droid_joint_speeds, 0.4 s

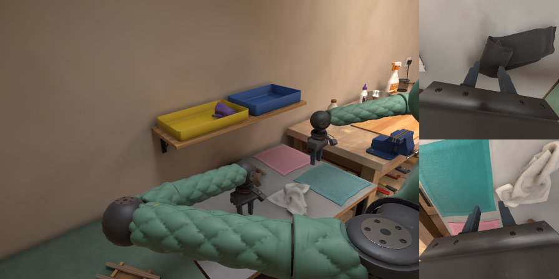R joints 101 70 -108 124 88 -81 49, 619 -361 163, 0 0 -100, -9 100 0, 40. L joints 88 41 -104 121 80 -77 77, 620 89 80, 1 -2 -100, 9 100 -2, 40. Torso joints 654. Camera -50 678 856, 75 -49 -43, -57 -82 -6

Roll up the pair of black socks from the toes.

[0.00, 0.00, 0.00, 0.01, 0.00, 0.00, 0.01, 0.63, 0.00, -0.28, -0.16, -0.11, -0.14, -0.26, -0.06, 0.61, 0.000]
